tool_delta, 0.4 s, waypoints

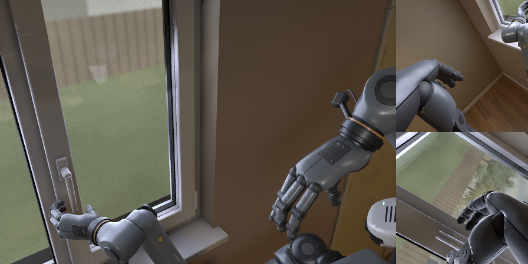R -322 648 732, -29 15 95, -96 -2 -29, 46, tips 17 14 123, 26 78 124, 6 76 124, -15 77 121. L 185 409 468, 0 100 0, 91 0 42, 96, tips 17 13 122, 29 -106 124, 6 -107 125, -18 -107 121. Camera 2280, 0 49 87, 100 0 0

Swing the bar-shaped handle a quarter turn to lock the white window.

R504497447500500500524t500488500i501512501m500514501r499513500 L499499500500500500500
